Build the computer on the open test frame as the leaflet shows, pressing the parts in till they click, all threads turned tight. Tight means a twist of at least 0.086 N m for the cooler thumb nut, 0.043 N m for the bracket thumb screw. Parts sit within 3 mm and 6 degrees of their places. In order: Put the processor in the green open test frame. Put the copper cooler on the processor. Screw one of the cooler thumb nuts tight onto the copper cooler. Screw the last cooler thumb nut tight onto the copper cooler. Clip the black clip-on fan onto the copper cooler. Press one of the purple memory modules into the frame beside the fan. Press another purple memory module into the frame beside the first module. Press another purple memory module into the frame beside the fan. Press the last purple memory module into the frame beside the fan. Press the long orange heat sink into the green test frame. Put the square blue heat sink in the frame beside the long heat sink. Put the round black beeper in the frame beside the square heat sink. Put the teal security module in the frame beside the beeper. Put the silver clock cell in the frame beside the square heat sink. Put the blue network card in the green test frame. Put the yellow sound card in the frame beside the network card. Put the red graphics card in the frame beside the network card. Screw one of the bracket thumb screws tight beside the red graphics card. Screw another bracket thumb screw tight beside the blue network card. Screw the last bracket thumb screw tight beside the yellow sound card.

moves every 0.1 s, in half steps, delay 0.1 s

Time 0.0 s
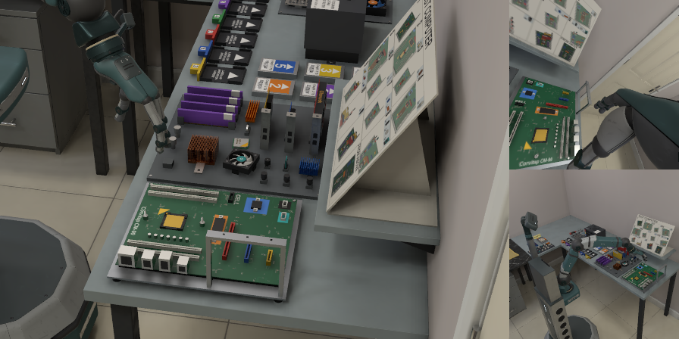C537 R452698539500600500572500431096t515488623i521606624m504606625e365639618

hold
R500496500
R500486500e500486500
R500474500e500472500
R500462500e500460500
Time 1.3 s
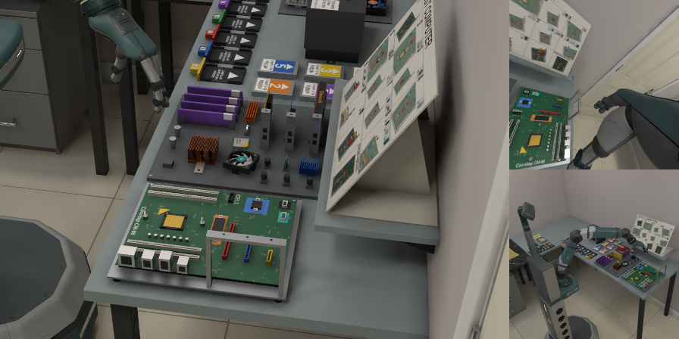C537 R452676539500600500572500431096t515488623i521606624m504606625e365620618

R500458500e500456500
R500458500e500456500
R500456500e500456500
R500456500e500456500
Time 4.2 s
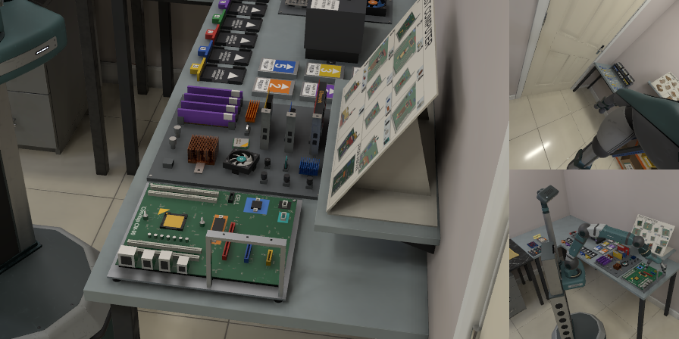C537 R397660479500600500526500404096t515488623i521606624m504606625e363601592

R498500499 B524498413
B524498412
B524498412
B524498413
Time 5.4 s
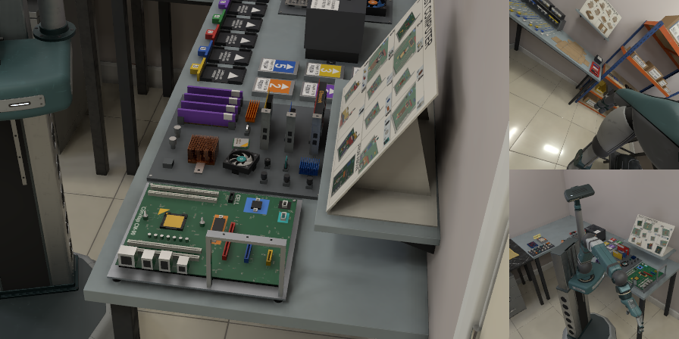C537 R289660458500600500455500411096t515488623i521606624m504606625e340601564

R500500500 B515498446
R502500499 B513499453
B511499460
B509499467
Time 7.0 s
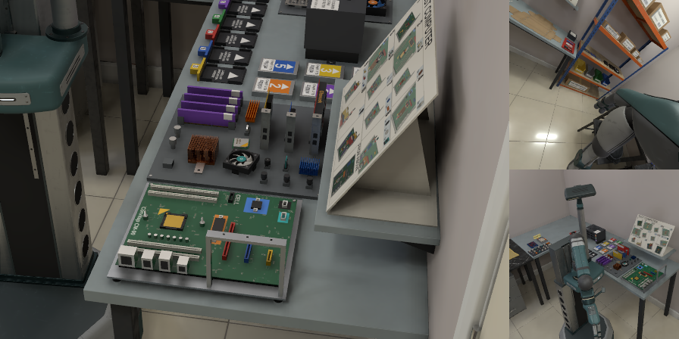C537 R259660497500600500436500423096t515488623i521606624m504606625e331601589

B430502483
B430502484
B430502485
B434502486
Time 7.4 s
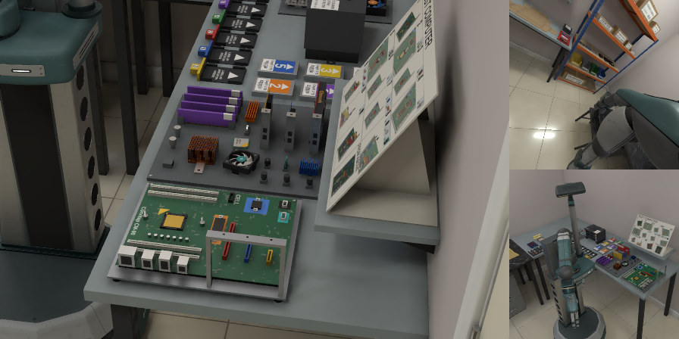C537 R256659530500600500432500426096t515488623i521606624m504606625e333601618

B439502488
B446502490
B454502492
B464501496
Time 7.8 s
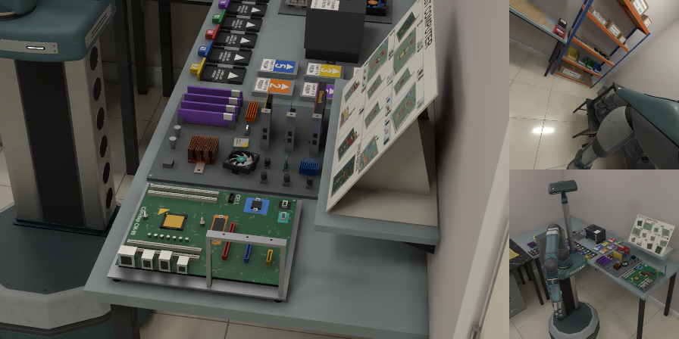C537 R255660554500600500430500428096t515488623i521606624m504606625e335601638

B475501499
B486501500
hold
hold
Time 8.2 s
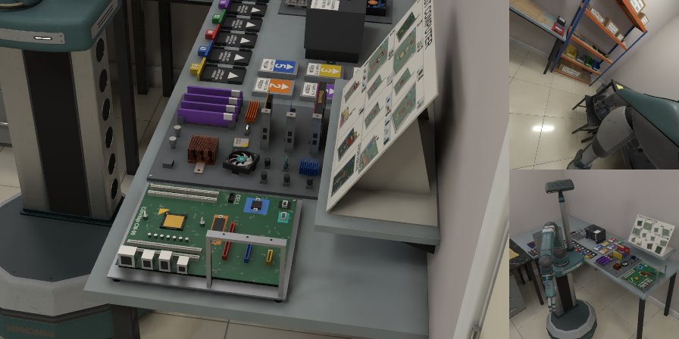C537 R256659564500600500430500429096t515488623i521606624m504606625e336601650

hold
hold
hold
B500500500 E505501
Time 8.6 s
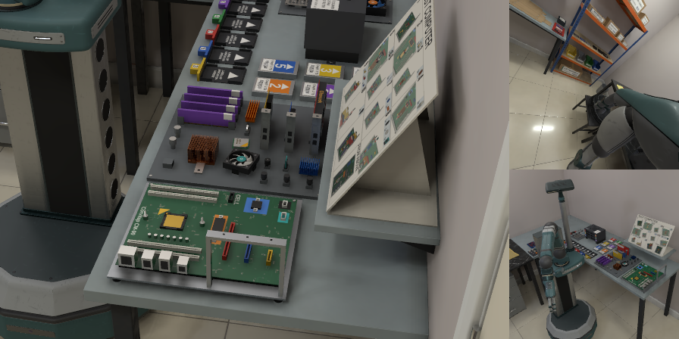C537 R256660564500600500430500429096t515488623i521606624m504606625e336601649

E522504
E547508
E577514
E606519
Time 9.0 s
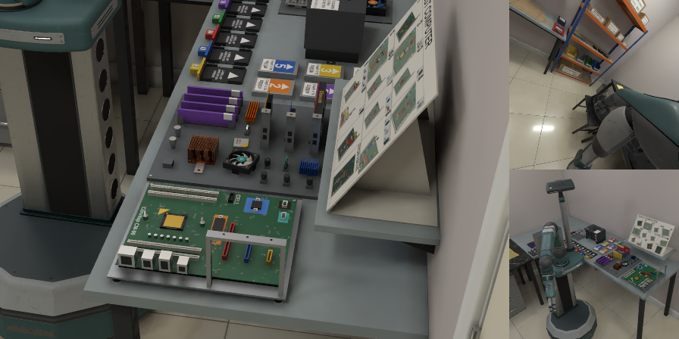C537 R256660563500600500430500429096t515488623i521606624m504606625e336601649

E631523
E652527
E666529
E674531
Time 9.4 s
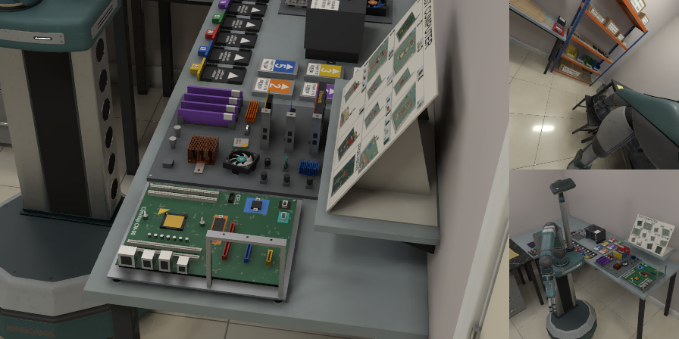C537 R256660563500600500430500429096t515488623i521606624m504606625e336601649

E674531
E668530
E655528
E636524
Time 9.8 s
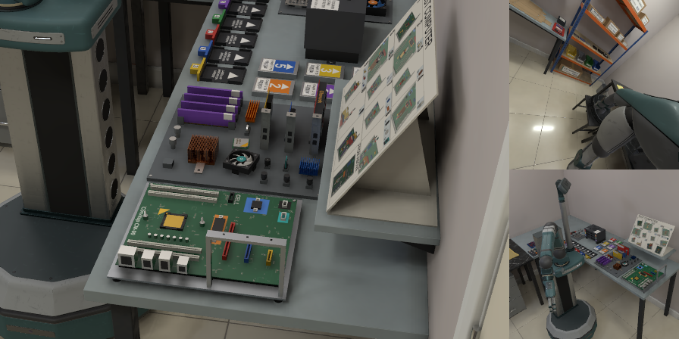C537 R256660563500600500430500429096t515488623i521606624m504606625e336601649

E610520
E581514
E549509
hold
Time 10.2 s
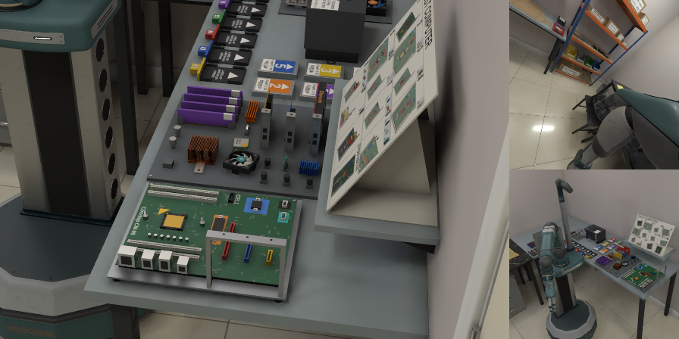C537 R256660563500600500430500429096t515488623i521606624m504606625e336601649

hold
hold
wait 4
Ri499500500m500495500
Ri497500500m500471496
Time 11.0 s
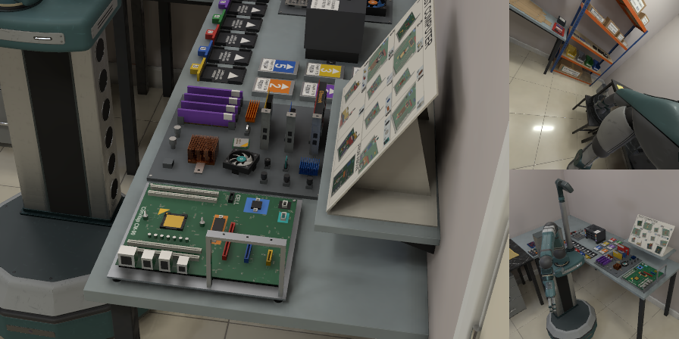C537 R256660563500600500430500429096t515488623i521606624m504606625e336601649

Ri495500500m501447477
Rm502448460
Ri497500500m502470456
Rm501490472
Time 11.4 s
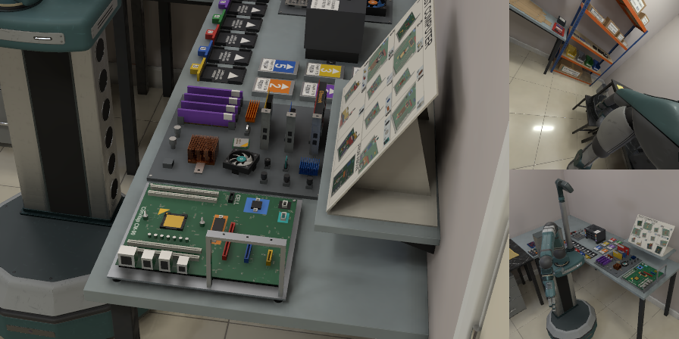C537 R256660563500600500430500429073t515488623i516604624m505548594e336601649

Rm500499489
Rm500499496
R504500499t500504501i500493501
R524500490500496500500t500512501i500484501
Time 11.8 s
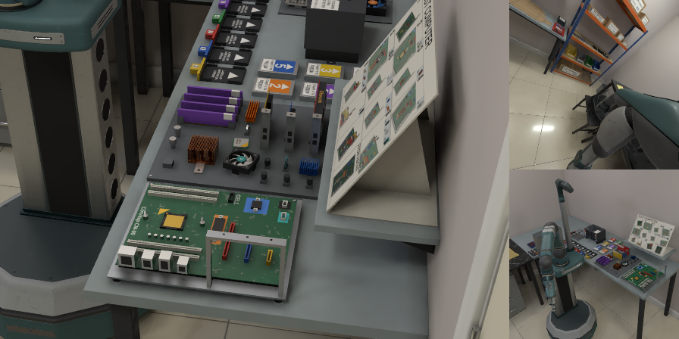C537 R256660563500600500430500429072t515488623i515605624m506544575e336601649

R553500481500490500500t500513501i500485501
R580500469500484500500t500513500i500487500
R601502463500482500500t500512500i500487500
R611504461500480500500t500513500i500488500
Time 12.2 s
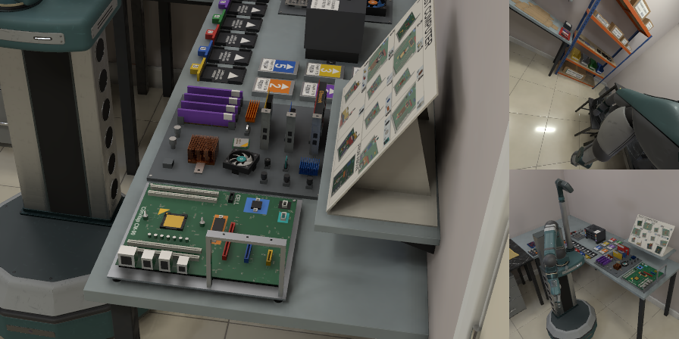C537 R265660560500600500434500425049t515502624i515588625m506543574e340599650

R614504463500478500500t500513500i500489500
R617504466500478500500t500511500i500495500
R618504470499478498500t500501500i500497500
R620506473499478498500t501517497i502480496m500500498
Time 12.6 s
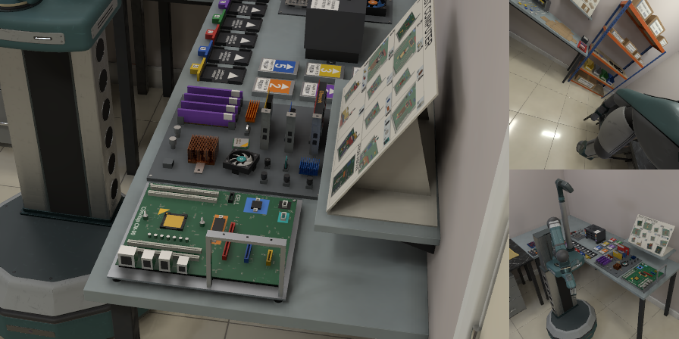C537 R291661552499600500448500414026t515518624i515574625m506543574e350596654

R619508478500478500500t500503500i500498500m500500501
R620510482502476499500t500506499i500496499m500500501
R621510485501476497500t499495501i498509502
R623510489499478498500i499505501
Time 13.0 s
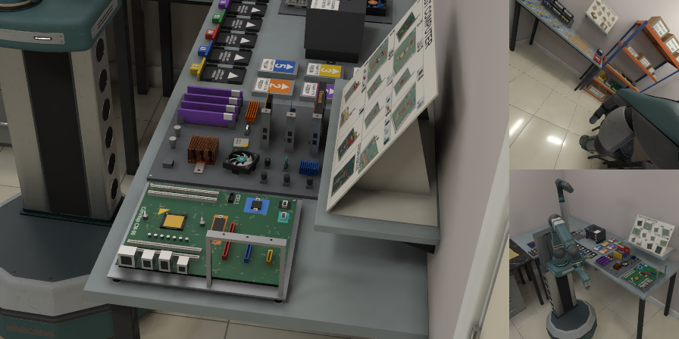C537 R315662548499600500463500407015t516525624i516567624m506543574e356594657

R622512494499476498500
R621512498500476500500t500499500i500502500
R623514502500476500500
R624516506499476498500
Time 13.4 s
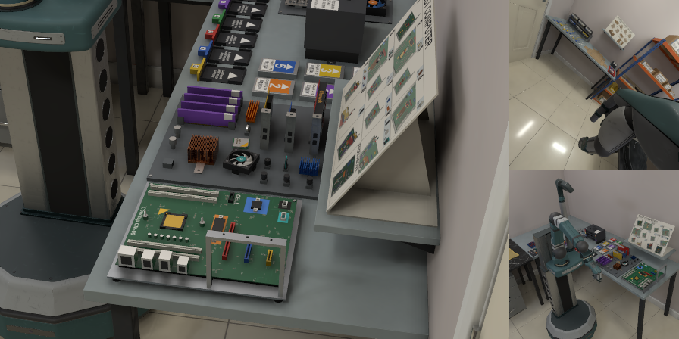C537 R336665547499600500477500403021t515521624i515572626m506543574e359593660

R623518510501476497500
R622520513502474499500
R621520515500474500500
R620522520499474498500
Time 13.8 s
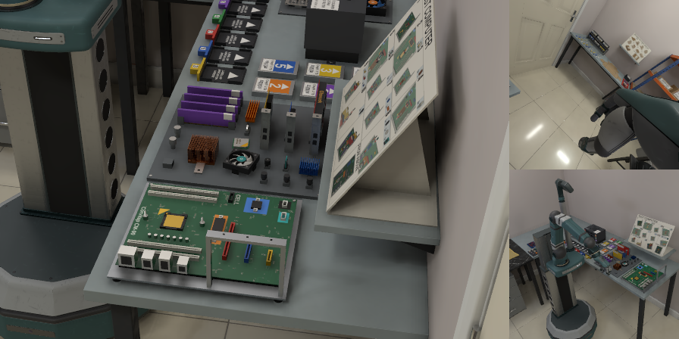C537 R363669550499600500497500400021t515521624i515572626m506543574e363592664

R619524524499474498500
R618524526499474498500
R619526528502474499500
R618528531502474499500
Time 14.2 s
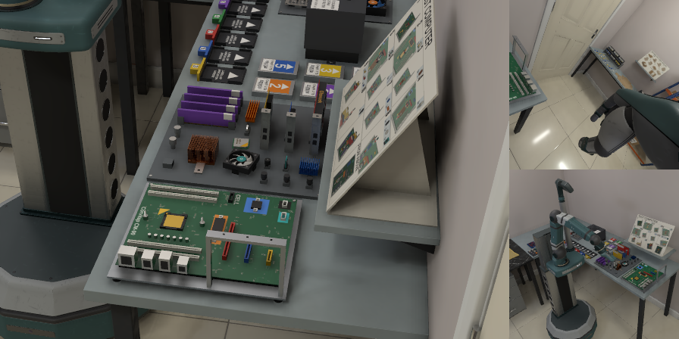C537 R386674555499600500516500401021t515521624i515572626m506543574e365592665

R616530533499474498500
R616530538499474498500
R612530541500474500500
R611532543500474500500
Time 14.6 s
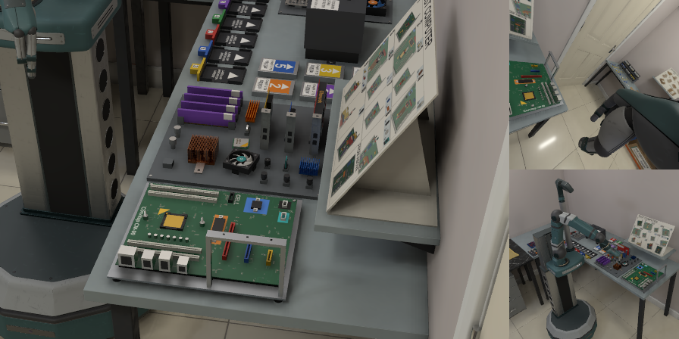C537 R405679561500600500532500405021t515521624i515572626m506543574e367592664

R612536545500474500500
R611536550499474498500
R608536553501474497500
R605538556502474499500
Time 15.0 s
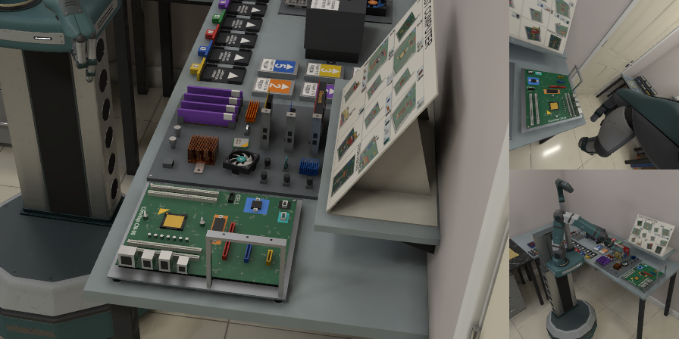C537 R430687571499600500551500414021t515521624i515572626m506543574e373593661

R603538557500476500500
R602540559499476498500
R599540564499476498500
R596540567499476498500
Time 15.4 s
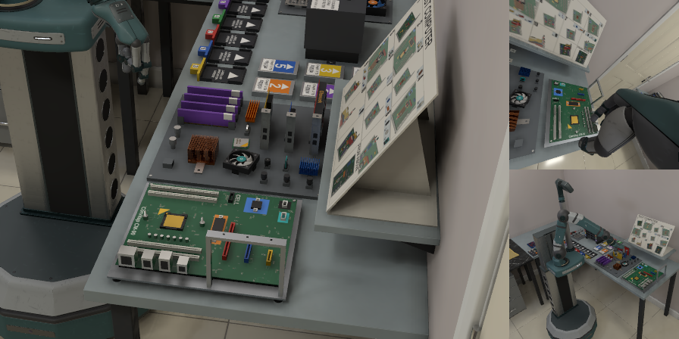C537 R447694581499600500564500423021t515521624i515572626m506543574e378595659

R595540570500476500500
R591542573502476499500
R588542574502476499500
R585542579499478498500
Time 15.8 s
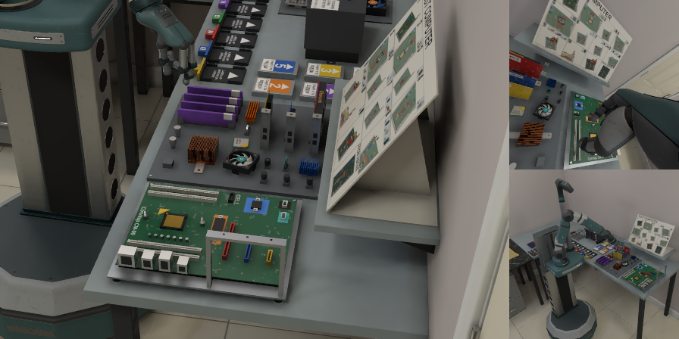C537 R465702594499600500576500436021t515521624i515572626m506543574e387597656

R581542581499478498500
R574540577499480498500
R564536567500482500500
R547526552500486500500
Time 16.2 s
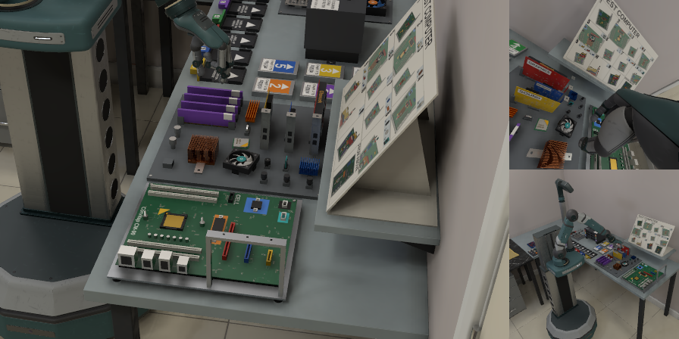C537 R483712611500600500587500450021t515521624i515572626m506543574e399602656

R533518536500492500500
R518508522501496497500
hold
hold
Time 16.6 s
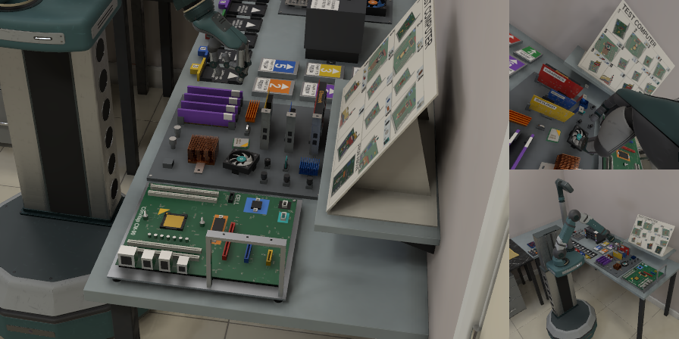C537 R489715617500600500589500455021t515521624i515572626m506543574e402603657

R500500500500500500500
Rt500495500i500504500
R500502500t500483500i500516500
Rt500481500i500519500
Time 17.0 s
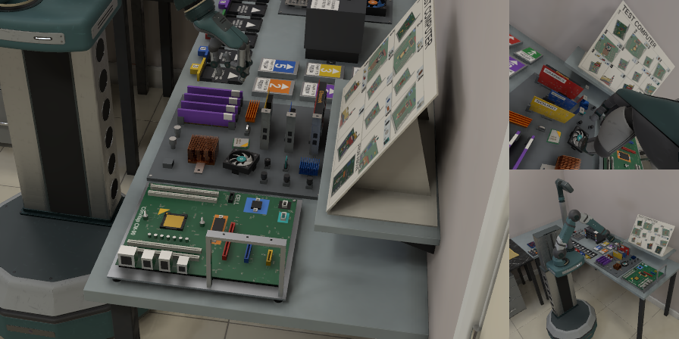C537 R489715617500600500589500455030t515516624i515578626m506543574e402603657

R498502501
hold
hold
R500500500
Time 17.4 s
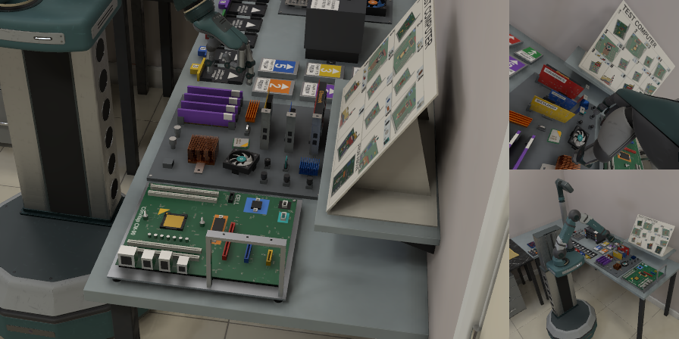C537 R489715618500600500589500455051t515501624i515592626m506543574e403604657

hold
B506500500
B518500500
B532500500
B545500500
